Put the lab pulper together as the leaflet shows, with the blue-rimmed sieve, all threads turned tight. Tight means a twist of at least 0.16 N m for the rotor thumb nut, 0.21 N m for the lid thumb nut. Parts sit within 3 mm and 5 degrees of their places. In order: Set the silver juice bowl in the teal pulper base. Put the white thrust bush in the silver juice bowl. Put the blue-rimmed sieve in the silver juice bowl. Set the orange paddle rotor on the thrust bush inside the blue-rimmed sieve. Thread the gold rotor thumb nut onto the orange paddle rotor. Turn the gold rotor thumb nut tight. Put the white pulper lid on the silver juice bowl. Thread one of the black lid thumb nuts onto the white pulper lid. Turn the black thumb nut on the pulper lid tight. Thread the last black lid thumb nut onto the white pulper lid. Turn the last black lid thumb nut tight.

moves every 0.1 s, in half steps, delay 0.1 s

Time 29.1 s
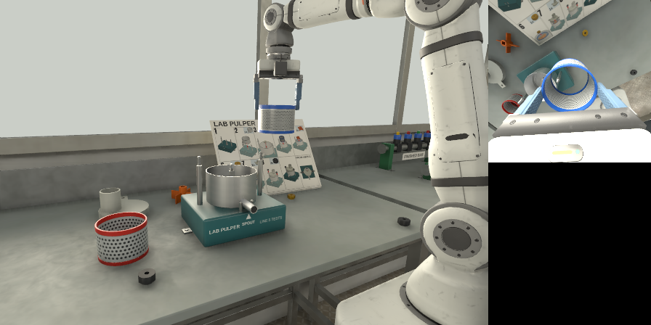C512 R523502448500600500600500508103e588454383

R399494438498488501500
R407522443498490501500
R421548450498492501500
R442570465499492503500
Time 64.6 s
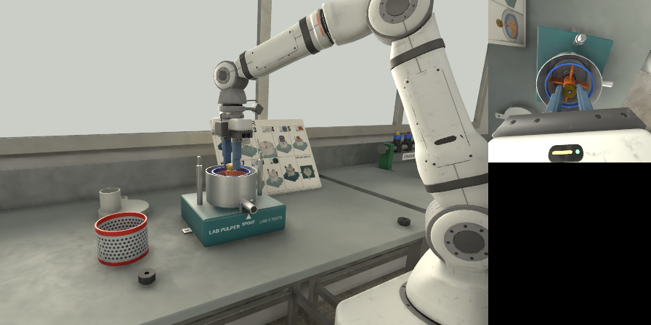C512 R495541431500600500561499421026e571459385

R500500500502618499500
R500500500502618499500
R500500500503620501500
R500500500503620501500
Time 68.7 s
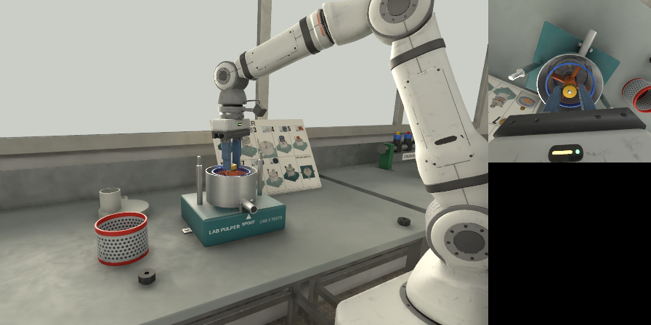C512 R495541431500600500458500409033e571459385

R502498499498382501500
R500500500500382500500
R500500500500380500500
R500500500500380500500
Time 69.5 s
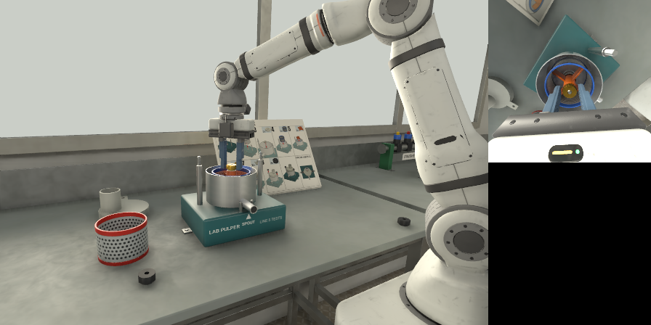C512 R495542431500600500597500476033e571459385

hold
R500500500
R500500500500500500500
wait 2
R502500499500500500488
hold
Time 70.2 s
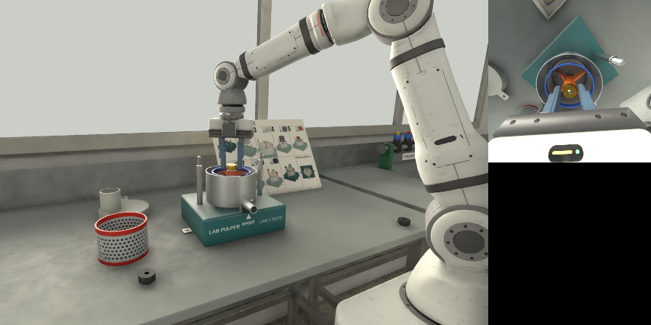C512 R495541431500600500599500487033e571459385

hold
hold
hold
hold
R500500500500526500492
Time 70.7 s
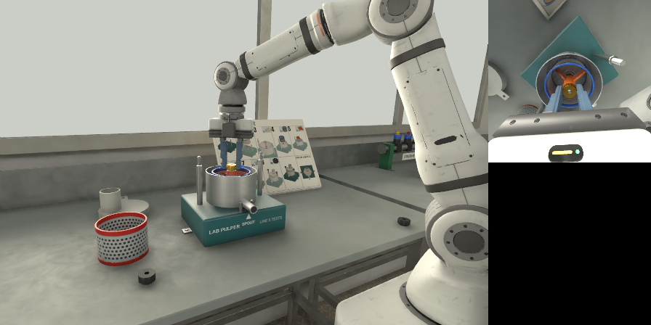C512 R495541431500600500599500487027e572459385

R500500500500570500500
R500500500500602500500
R500500500500612500500
R500500500500614500500
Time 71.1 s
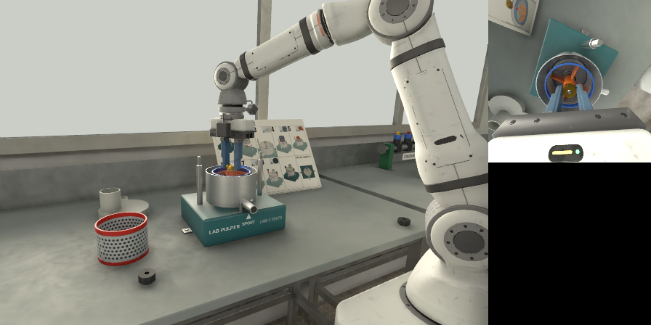C512 R495541431500600500577500437026e571459385

R500500500502614499500
R500500500502614499500
R500500500500612500500
R500500500500612500500
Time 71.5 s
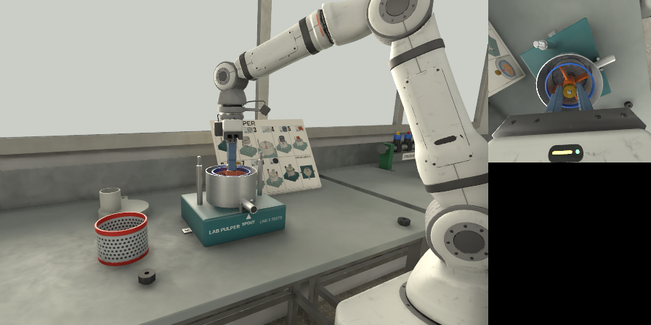C512 R495541431500600500503500400026e571459385

R500500500502614499500
R500500500502614499500
R500500500502614499500
R500500500502614499500
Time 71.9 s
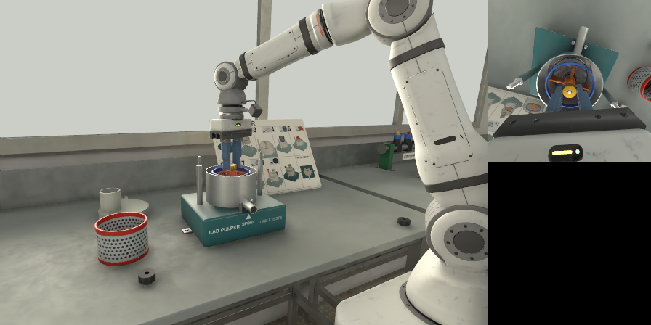C512 R495542431500600499427500432026e571459385

R500500500502612499500
R501500502502612499500
R501500502502614499500
R501500502502614499500
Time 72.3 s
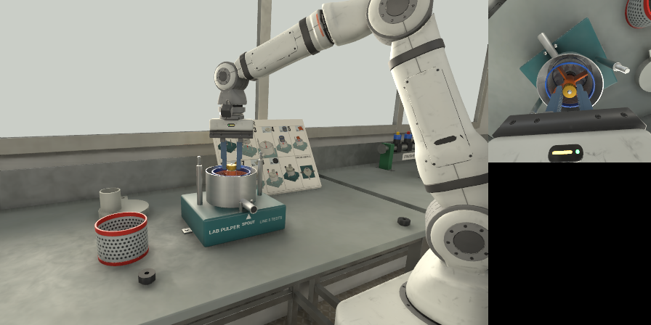C512 R495542431500600499400500510026e571459386

R501500502502614499500
R501500502502614499500
R500500500502612499500
R500500500502600499500
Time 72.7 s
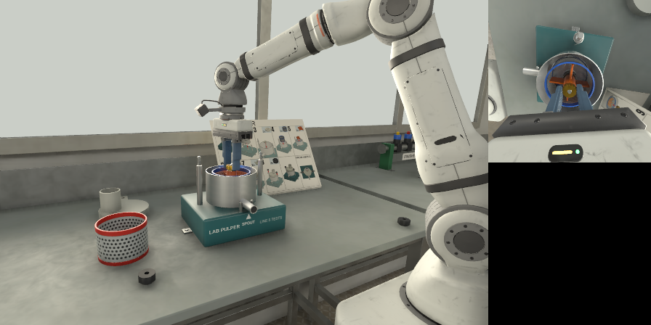C512 R495542431500600500442500581026e571459385

R500500500500582500500
R500500500500554500500
R500500500500526500500
hold
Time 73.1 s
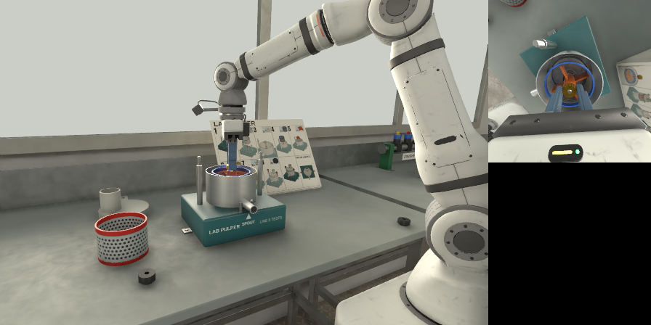C512 R495542431501600500488500599027e571459385

hold
R500500500500522500500
R500500500500542500500
R500500500500532500500
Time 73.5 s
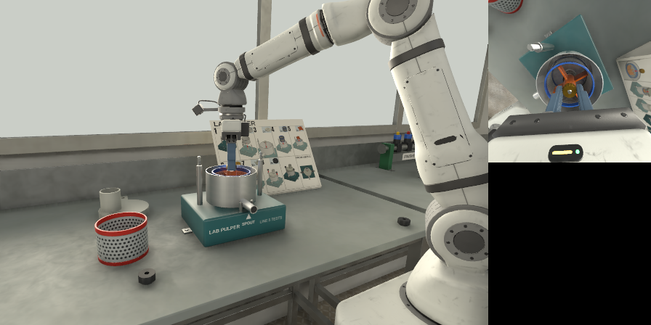C512 R495542431500600500500500600027e571459385

hold
hold
R500500500500524500500
R500500500500542500504
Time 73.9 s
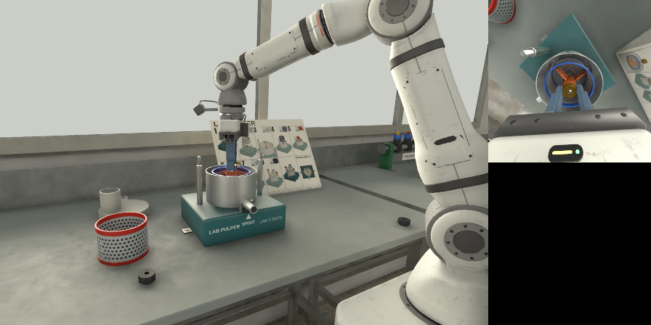C512 R495542431500600500511500599026e571459385

R500500500500532500500
R500500500500514500500
hold
hold
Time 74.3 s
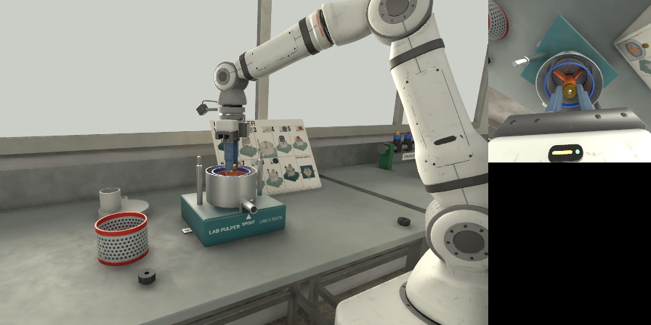C512 R495542431500600500528500596027e571459385

hold
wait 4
R500500500500502500510
R500500500500502500507
hold
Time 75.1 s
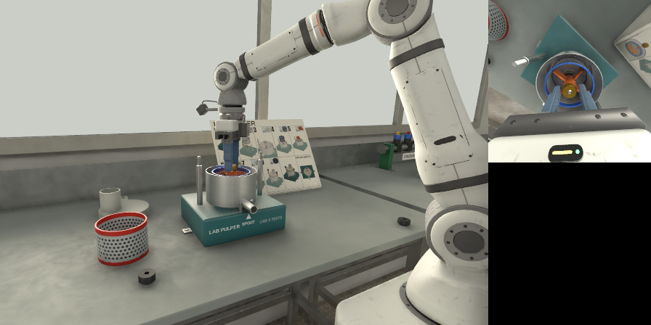C512 R495542431500600500529500596037e571459386

hold
R500500500500476500500
R500500500500434500500
R500498500500404500500
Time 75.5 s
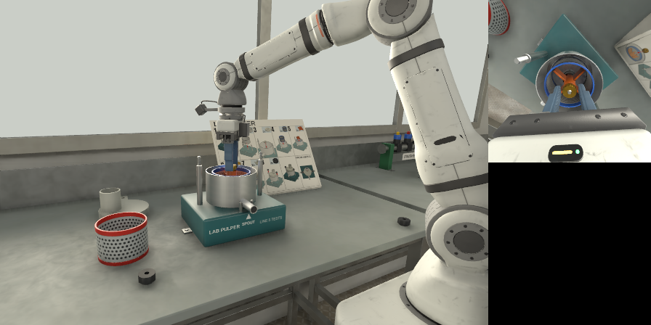C512 R495542431501600500515500599034e571459386

R500498500500396500500
R500500500500394500500
R502500499498394501500
R502500499498394501500
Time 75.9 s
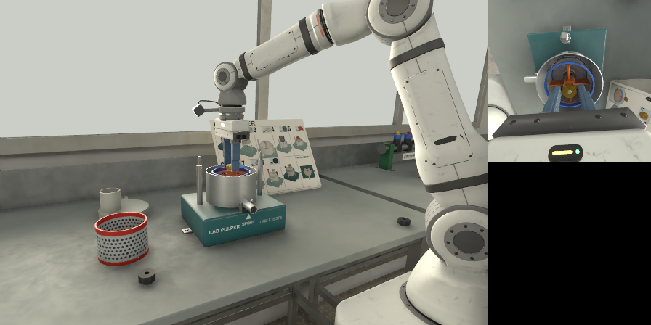C512 R495542431500600500441500581034e571459385

R500500500500394500500
R500500500500394500500
R500500500499394498500
R500498500499392498500
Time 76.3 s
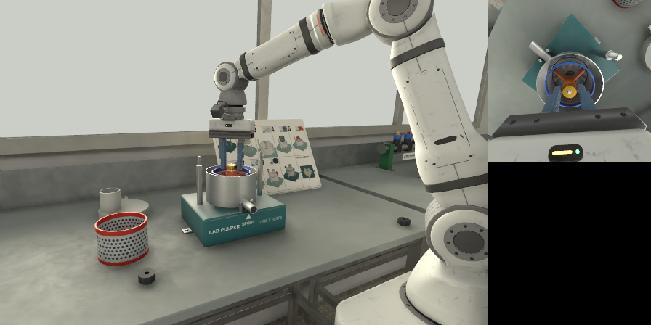C512 R495542431500600500401500515034e572459385

R500500500498392501500
R500500500498418501500
R500500500500460500500
R500500500
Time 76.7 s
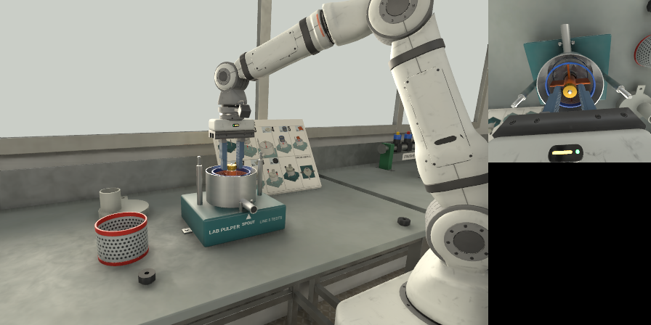C512 R495542431500600500413500450034e571459385

hold
hold
R500500500500502500488
hold
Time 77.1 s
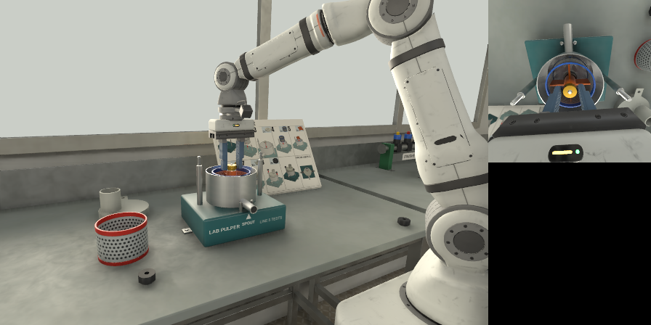C512 R495542431500600500414500449034e571459385

hold
hold
hold
hold
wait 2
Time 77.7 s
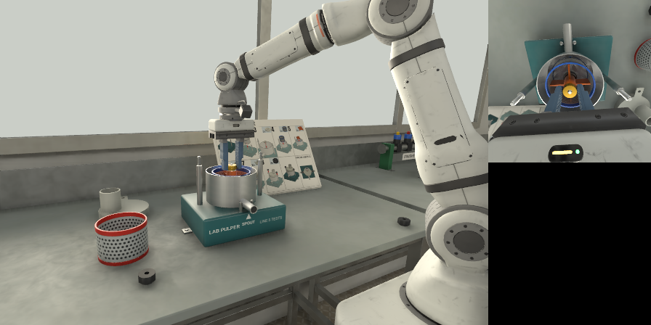C512 R495542431500600500414500449027e571459385

R500498500500500500492
hold
R500498500500512500500
R500498500500532500500
R500498500500536500500
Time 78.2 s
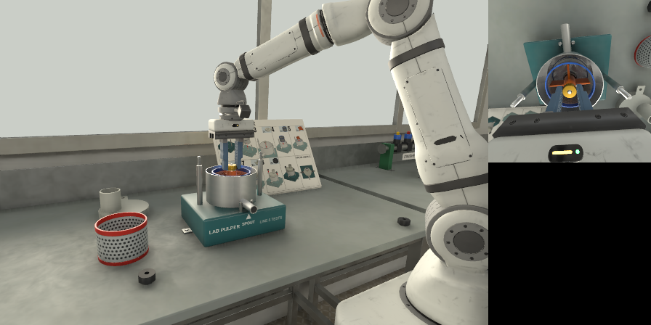C512 R495542431500600500411500455027e571459385

R502498499500522500500
hold
hold
R500500500500502500510
R500500500500502500507
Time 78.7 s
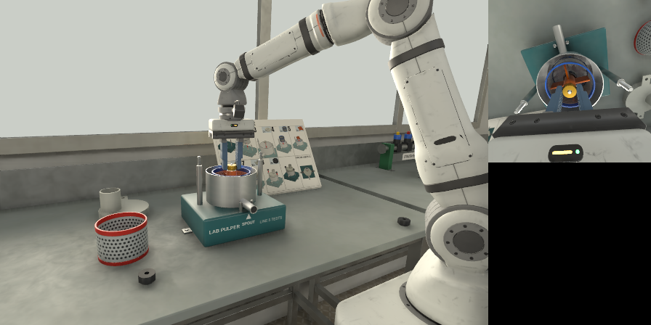C512 R495542431500600500406500466026e571459385

hold
hold
hold
hold
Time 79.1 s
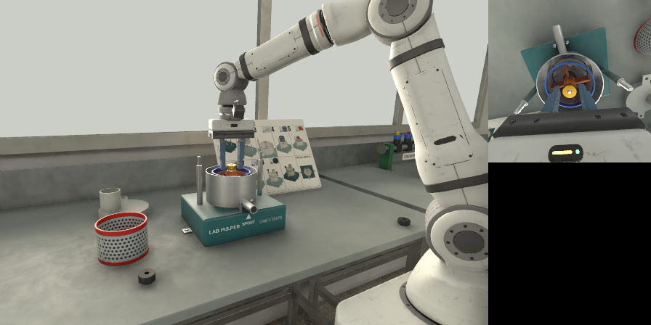C512 R495542431500600500406500467036e571459385

hold
hold
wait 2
R500484500500500500540
R496470502500498500540
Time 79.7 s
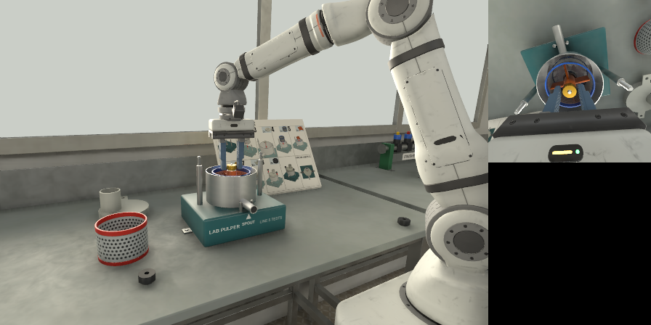C512 R495542431500600500406500467033e571459385

R477458512500490504539
R451456527501480508500
R418466538502466514500
R396482541503456518500
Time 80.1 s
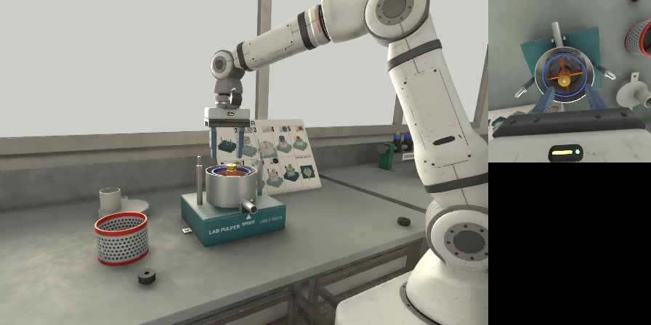C512 R490534434497600500408497460064e569460387

R383498536504450520500
R374508526507448523500
R372518516510448524500
R370524506512448523500
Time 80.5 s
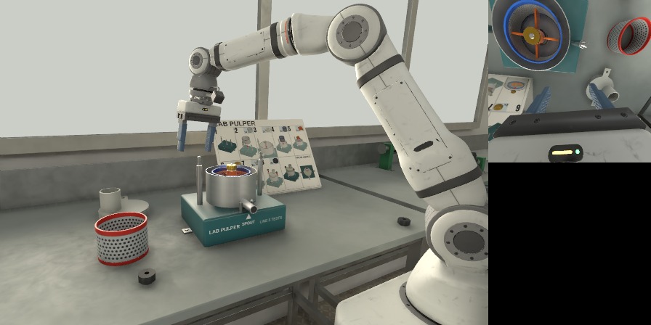C512 R465532441483599499430487430076e555469395

R372532499512450523500
R373538492514452524500
R375540487516452524500
R376540484518454523500
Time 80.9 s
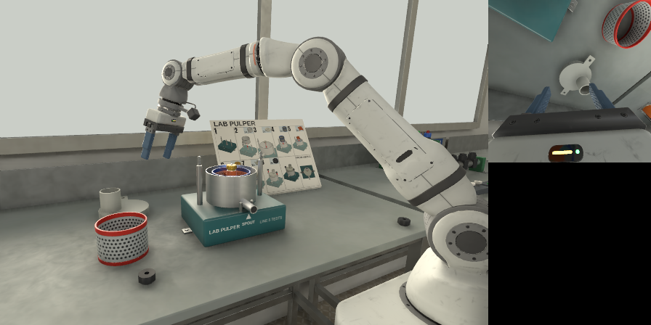C512 R437538441467594498463485408076e539482400

R381544484520456522500
R395544487519462520500
R424544490513474516500
R455542495508484510500
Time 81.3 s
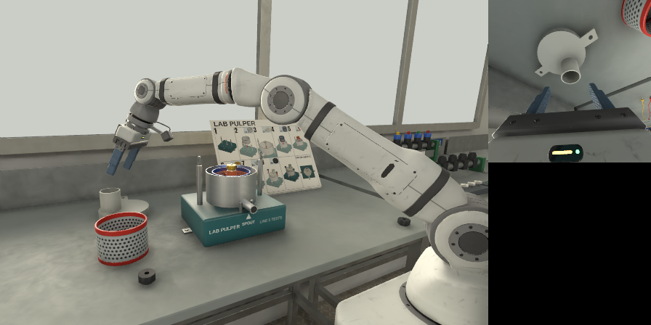C512 R413547438454589498496496400076e525500402

R479528496505492507500
R492516497
R499506498
R500502500500500500500
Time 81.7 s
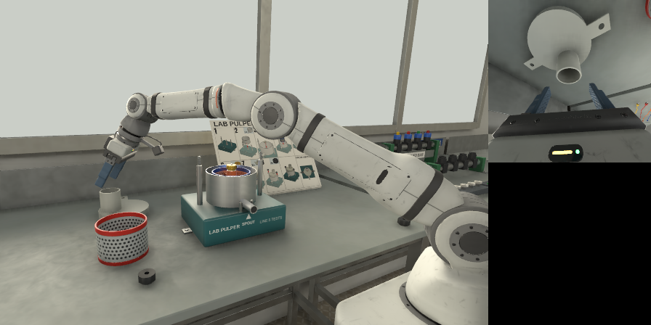C512 R406554437450586498504500400076e521505402

hold
hold
hold
R502514499
R504530498
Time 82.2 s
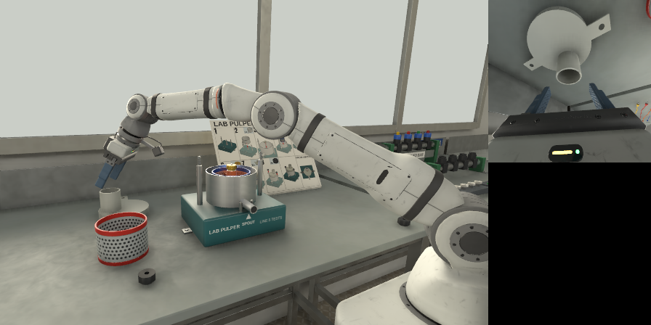C512 R406554437450586498504500400076e521505402

R504542498
R502544499
R500542500
R500536500
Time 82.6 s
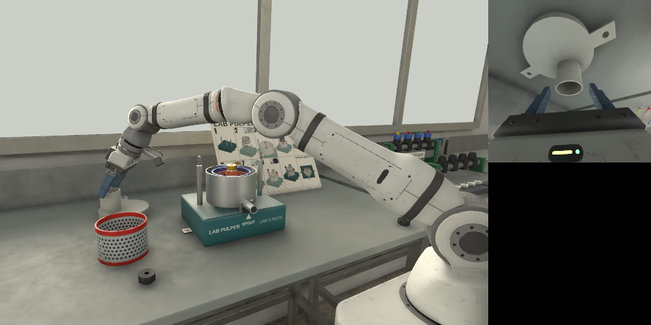C512 R407562437450586498504500400076e521505402

R502520499
hold
R500498500
R500500500
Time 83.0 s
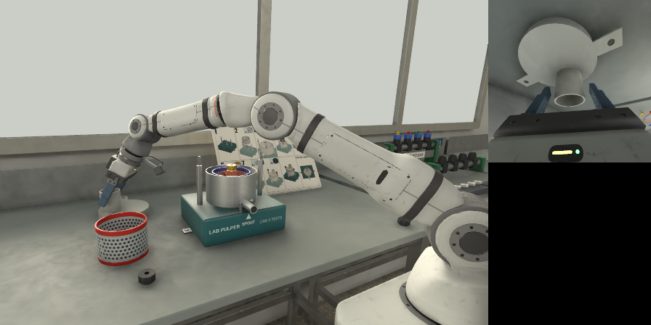C512 R407567437449586498504500400076e521505402

R500500500500500500474
hold
hold
hold
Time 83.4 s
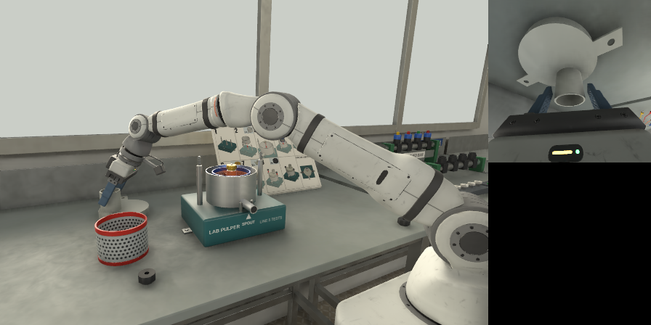C512 R407567437449586498504500400064e521506402

hold
hold
hold
R500500500500500500494
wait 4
R502486499
R503470501
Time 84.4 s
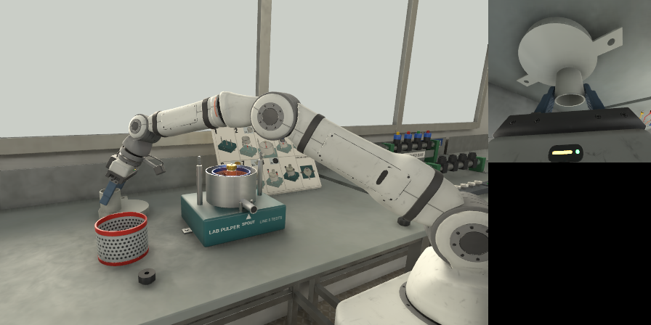C512 R407567437450586498504500400053e521506402

R512444504499506498500
R526426506498514494500
R552414511497526493500
R572416518495536489500
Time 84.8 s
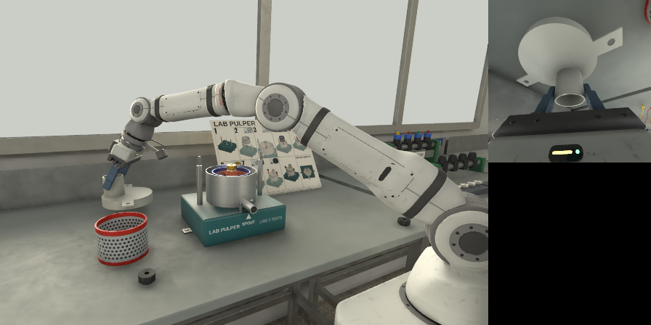C512 R411554438452588500496498400053e524501401

R589416522495544487500
R594420524497550488500
R599420524498552490500
R601420523499552492500
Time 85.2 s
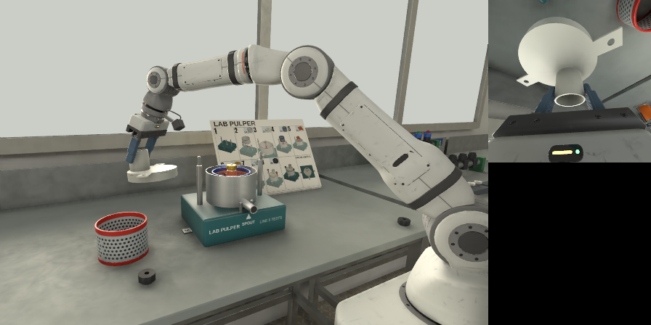C512 R430537443461591513463497407053e536484397

R602424522501554491500
R604428520501556493500
R608432514505558496500
R613438507508560499500
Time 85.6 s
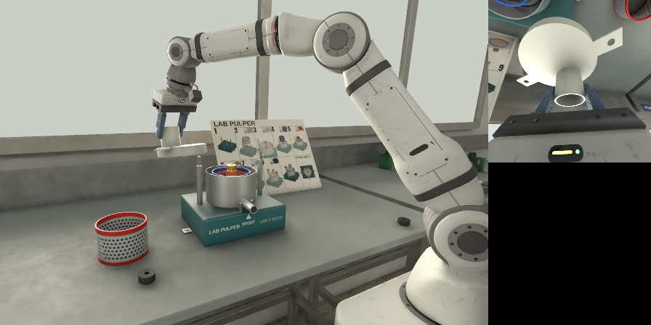C512 R452521447473593527429499430053e549471392

R617456495509562501500
R618478481510562502500
R611504469513558505500
R598522464513550505500
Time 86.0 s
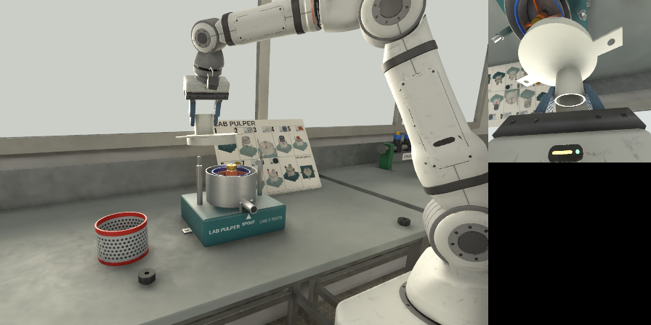C512 R477513446487590542405501469053e567460384

R568534472509536505500
R541538483505522502500
R518528492503510501500
R507514495
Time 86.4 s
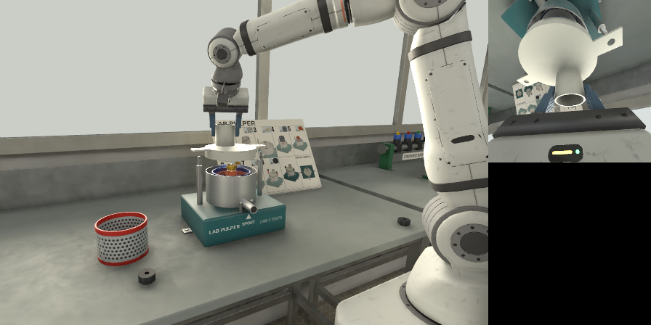C512 R490521441495586550400499492053e578456377

R501506497
hold
hold
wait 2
R500502500
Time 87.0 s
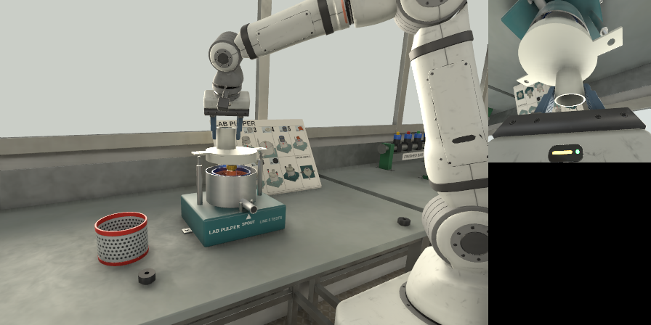C512 R491522440495586550400499492053e578455377

R501504497499502498500
R501508497
R499512498
R500520500
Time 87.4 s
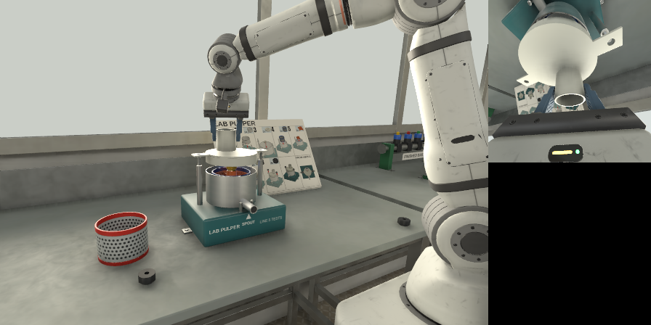C512 R491523440496586550400499493053e578456377

R500524500
R502524499
R502520499
R500512500
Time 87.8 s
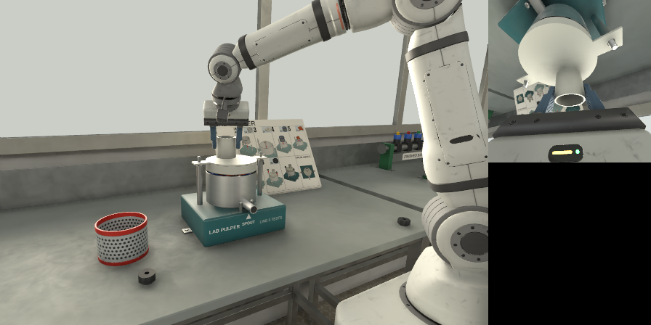C512 R491529440496586550400499493053e577456377

hold
hold
R500502500500500500510
hold
hold
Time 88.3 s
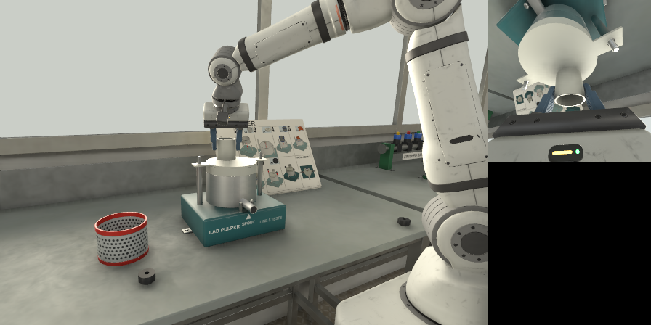C512 R491529440496586550400499493054e576456377

hold
hold
hold
R500486500
R500468500
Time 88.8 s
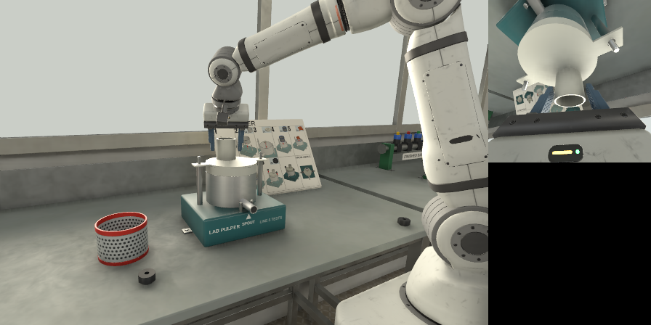C512 R491529440496586550400499493063e576456377

R502448499
R507432501499498498500
R526432506498490494500
R550446512494480490500
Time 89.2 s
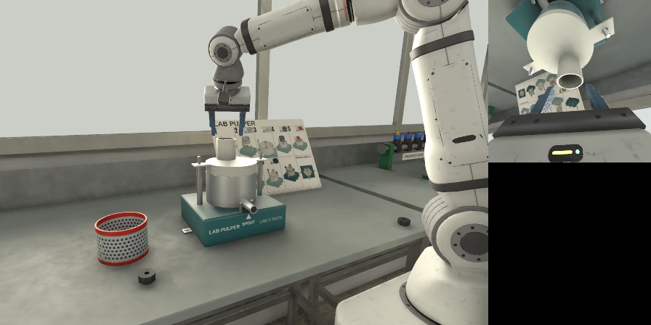C512 R492517440496587550400500491063e579455376

R578480515491470484500
R595514519487464479500
R604536522487460479500
R609548524487458479500
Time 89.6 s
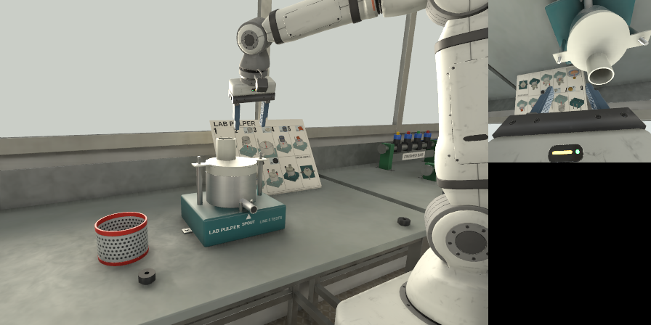C512 R509515444496591542406511468063e590453374

R612552521487458479500
R609552518486456482500
R610552515487456484500
R612550510487456484500
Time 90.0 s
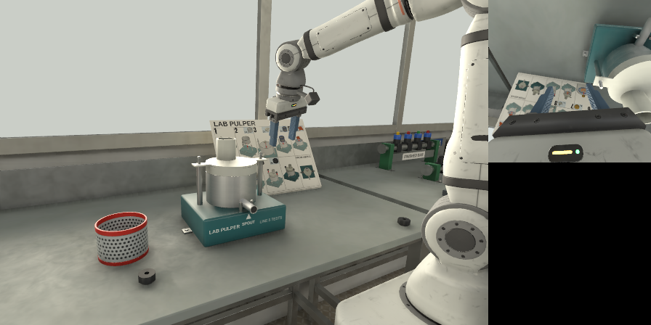C512 R533527449496595532424518438063e600452369

R614550503487458484500
R614550498486458486500
R614548494486458488500
R614548487487458490500
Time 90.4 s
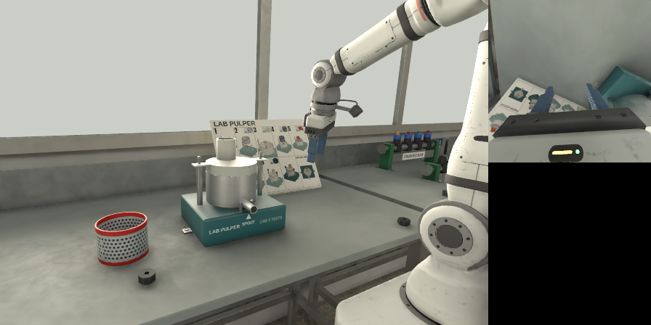C512 R558538450497598521449517416063e605452363

R613548479487460490500
R613546475488462492500
R613544470489462494500
R611544465489464494500
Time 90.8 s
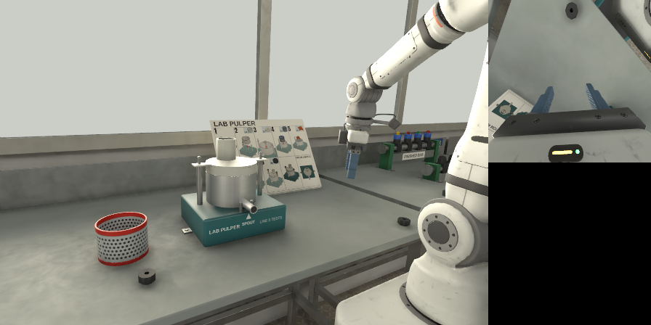C512 R583549445497599512477511403063e605452357

R610544463489464494500
R608544464489464494500
R598552466491468495500
R581560471492474497500
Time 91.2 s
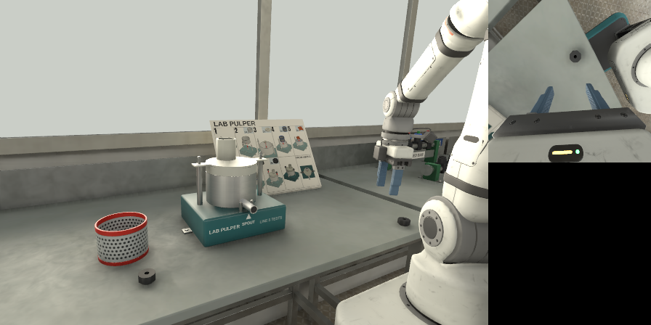C512 R606558438498600504504504400063e602452356

R553558482495484498500
R529550492497490497500
R513534495
R504518498
